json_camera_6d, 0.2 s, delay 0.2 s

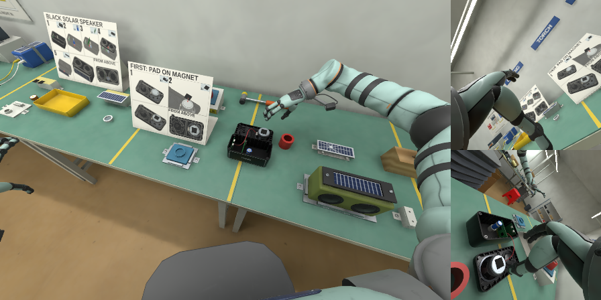R 182 -119 604, -31 50 81, -91 8 -40, 61, tips 12 3 105, 18 76 105, 3 76 105. L -508 39 428, 13 -32 94, -11 94 34, 81, tips 13 31 89, 18 -110 90, 4 -110 90. Base. Head -8 47. Camera 553, 2 -58 -81
{"right": {"position": [0.182, -0.119, 0.604], "rotation": [0.262, 0.863, -0.432, -0.913, 0.076, -0.401], "gripper": 0.061, "thumb": [0.012, 0.003, 0.105], "index": [0.018, 0.076, 0.105], "middle": [0.003, 0.076, 0.105]}, "left": {"position": [-0.508, 0.039, 0.428], "rotation": [0.986, 0.148, -0.081, -0.113, 0.935, 0.335], "gripper": 0.081, "thumb": [0.013, 0.031, 0.089], "index": [0.018, -0.110, 0.090], "middle": [0.004, -0.110, 0.090]}, "base": [0.000, 0.000, 0.000], "head": [-0.147, 0.818]}

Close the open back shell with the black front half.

{"right": {"position": [0.163, -0.105, 0.637], "rotation": [0.313, 0.817, -0.484, -0.947, 0.233, -0.220], "gripper": 0.060, "thumb": [0.012, 0.003, 0.105], "index": [0.018, 0.075, 0.105], "middle": [0.003, 0.075, 0.105]}, "left": {"position": [-0.508, 0.039, 0.428], "rotation": [0.986, 0.148, -0.081, -0.113, 0.935, 0.335], "gripper": 0.081, "thumb": [0.013, 0.031, 0.089], "index": [0.018, -0.110, 0.090], "middle": [0.004, -0.110, 0.090]}, "base": [0.000, 0.000, 0.000], "head": [-0.147, 0.818]}
